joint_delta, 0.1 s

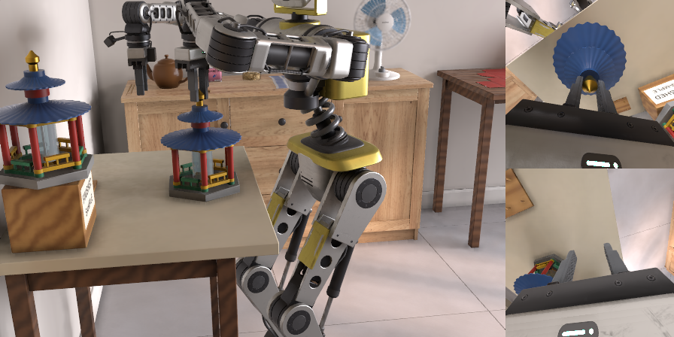R joints 119 71 -107 116 -77 95 -111, 371 -311 1016, 0 0 -100, -42 -91 0, 52. L joints 99 10 -77 109 103 -101 -140, 308 -26 1042, 0 0 -100, 87 49 0, 26. Torso joints 389. Base. Camera 825 1357 1358, -41 -85 -33, -90 44 -2

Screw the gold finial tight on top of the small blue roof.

R500500500499500500499500 L489496510498492489377490 B500500500
